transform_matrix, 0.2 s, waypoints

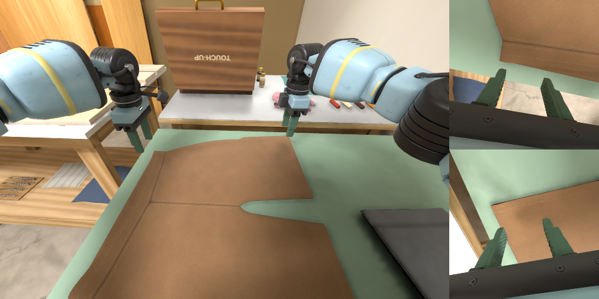R 699 -295 77, -1 0 -100, -98 19 1, 55. L 680 161 82, 0 -1 -100, -98 19 0, 54. Base. Head -9 39. Camera 238 -13 386, 77 -12 -63, -15 -99 0
right matrix: -0.193 -0.981 -0.014 0.699 -0.981 0.193 0.004 -0.295 -0.002 0.015 -1.000 0.077; gripper: 0.055
left matrix: -0.192 -0.981 -0.001 0.680 -0.981 0.192 -0.005 0.161 0.005 0.000 -1.000 0.082; gripper: 0.054
base: 0.000 0.000 0.000
head: -0.150 0.681

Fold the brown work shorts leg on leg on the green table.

right matrix: -0.193 -0.981 -0.013 0.709 -0.981 0.193 0.002 -0.305 0.000 0.013 -1.000 0.052
left matrix: -0.192 -0.981 0.001 0.690 -0.981 0.192 -0.005 0.150 0.004 -0.002 -1.000 0.056
base: -0.001 0.000 0.000
head: -0.145 0.698
